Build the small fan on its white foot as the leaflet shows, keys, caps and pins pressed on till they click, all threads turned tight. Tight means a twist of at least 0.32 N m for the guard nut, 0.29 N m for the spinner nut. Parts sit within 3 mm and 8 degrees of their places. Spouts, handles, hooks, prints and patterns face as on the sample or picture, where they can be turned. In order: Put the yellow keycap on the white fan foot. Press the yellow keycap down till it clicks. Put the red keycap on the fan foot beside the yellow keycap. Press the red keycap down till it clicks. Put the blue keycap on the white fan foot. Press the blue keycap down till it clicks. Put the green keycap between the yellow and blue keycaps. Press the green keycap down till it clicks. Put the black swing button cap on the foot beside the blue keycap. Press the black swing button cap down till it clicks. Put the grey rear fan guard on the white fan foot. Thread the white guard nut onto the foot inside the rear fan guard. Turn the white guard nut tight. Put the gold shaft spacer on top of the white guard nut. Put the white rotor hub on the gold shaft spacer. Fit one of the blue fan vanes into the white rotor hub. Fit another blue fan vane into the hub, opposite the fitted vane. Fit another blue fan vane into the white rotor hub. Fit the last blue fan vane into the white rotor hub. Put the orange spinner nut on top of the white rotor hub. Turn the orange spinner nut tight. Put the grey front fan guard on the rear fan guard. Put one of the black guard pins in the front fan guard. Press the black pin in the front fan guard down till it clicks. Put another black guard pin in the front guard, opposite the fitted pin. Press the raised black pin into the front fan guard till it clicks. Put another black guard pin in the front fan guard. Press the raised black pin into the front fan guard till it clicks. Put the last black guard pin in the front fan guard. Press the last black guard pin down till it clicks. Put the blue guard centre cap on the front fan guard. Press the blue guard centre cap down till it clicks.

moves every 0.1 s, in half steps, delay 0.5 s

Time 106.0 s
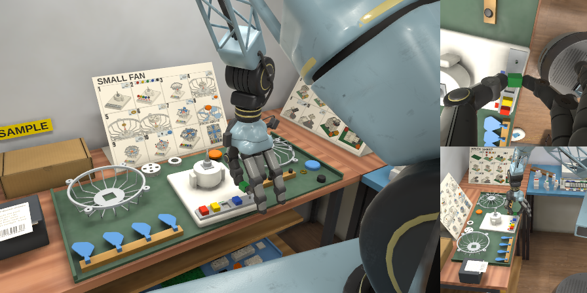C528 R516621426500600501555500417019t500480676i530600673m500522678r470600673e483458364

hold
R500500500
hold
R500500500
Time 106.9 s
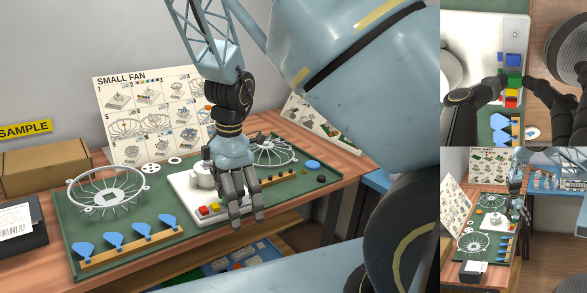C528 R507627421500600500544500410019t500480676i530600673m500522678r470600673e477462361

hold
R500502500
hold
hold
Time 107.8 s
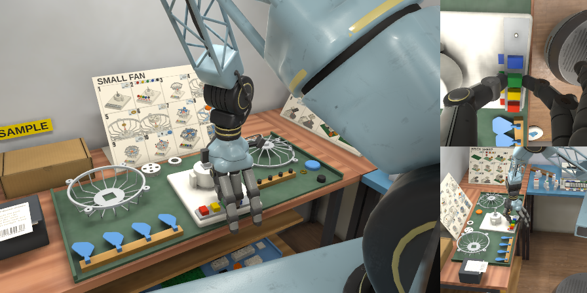C528 R507629422501600500542500409019t500480676i530600673m500522678r470600673e476464363

Rt500499500m500501500
Rt500497500m500503500
Rt500495500m500505500
R500494500t500495500i500506497m500503500r500506497
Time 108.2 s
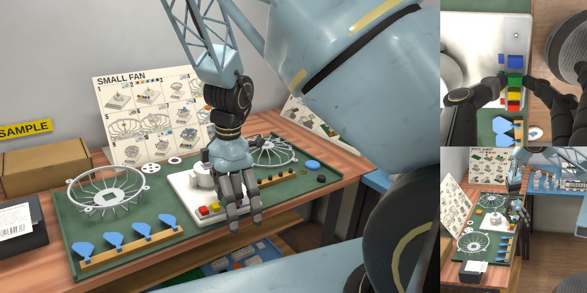C528 R507629422501600500542500409021t500479676i530600673m500523679r470600673e476464363

R500484500i500515491m500500499r500514492
R504474493496500499500i500519488r500516490
R510470482492500498500i500517489r500515489
R513478472490500497500r500511491
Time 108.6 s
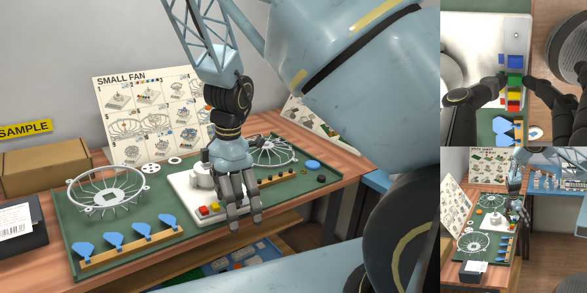C528 R507629422501600500542500409025t500477676i530600673m500525679r470600673e476464363

R514492469489500495500i500506495r500508493
R512504474491500495500
R506510487i500502498
R501512496r500501499
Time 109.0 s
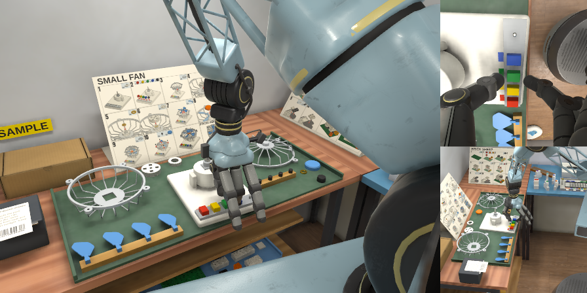C528 R508625421501600499542498409030t500473676i530615664m500526678r470614666e476462361

R500514500i500501499
R500516500
R501520498t500498500r500501500
R501522496t500497501
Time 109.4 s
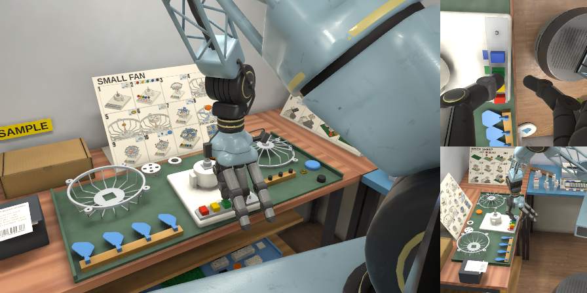C528 R510624415504600493542492410030t500473676i530623658m500526678r470623658e474462358

R501522496t500496502
hold
R502522494494500498500t500495503
Rt500494503
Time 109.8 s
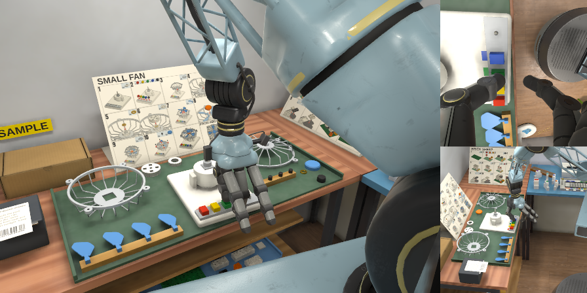C528 R510626416503600494542493410028t500475675i530624657m500526678r470624657e474463360

Rt500493504
hold
Rt500492504
R501522496t500491505
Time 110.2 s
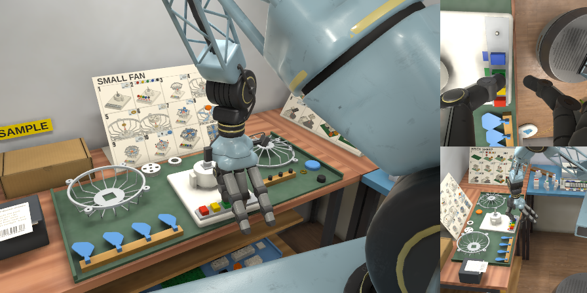C528 R510626416503600495542494409027t500475674i530624657m500526678r470625657e475462360

R501514496
R501504496t500490505
R506488500t500488504m500502500
R516470509t500489503
R536462526t500496500
R562472542500500500500t500504498
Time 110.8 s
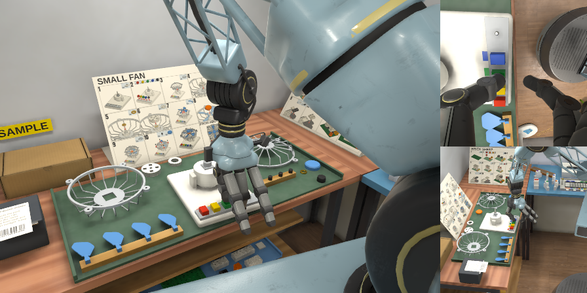C528 R510626416502600495542494409028t500475674i530624657m500526678r470625657e476462360

R582488554t500506497
R588496560e541516557
R589498559502500501500e541520557
R589500559
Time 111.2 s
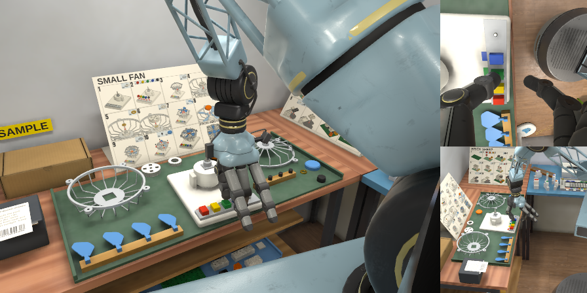C528 R511623416503600493542492410038t500465679i530624657m500527678r470625657e476461359

R591500559504500501500
R591500559
R591500559
R590500561
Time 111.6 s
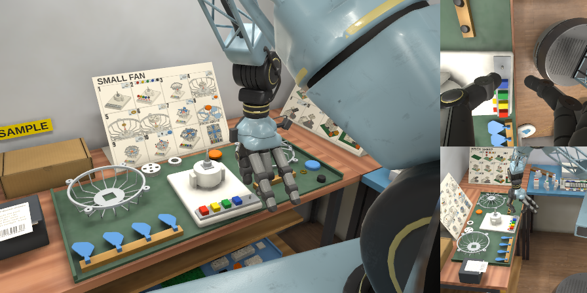C528 R526619426503600493542492410035t500469676i530624657m500528678r470625657e483462367

R590500561504502501500
R591500559
R586504555
R578514551502500499500
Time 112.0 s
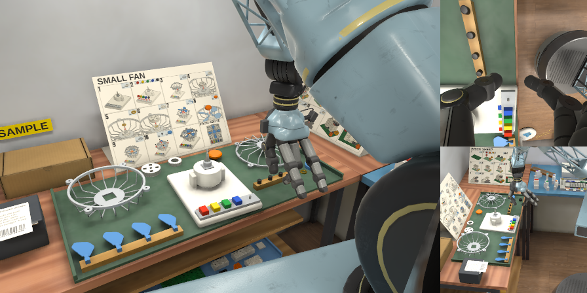C528 R545619438502600494542494410034t500470676i530624657m500528678r470625657e493466379

R562526542e538538539
R544534528e530538532
R524534516504500501500e518528522
R510526507e510518514
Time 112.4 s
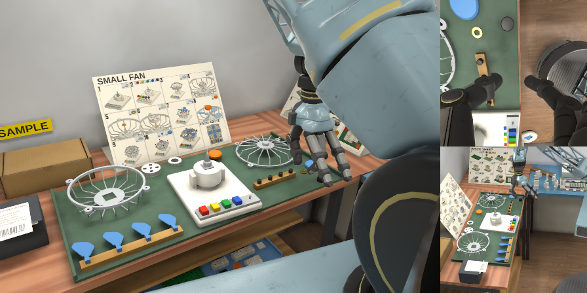C528 R563619451502600495542495409034t500470676i530624657m500528678r470625657e505471389

R503514503e505508506
Re502502501
hold
hold
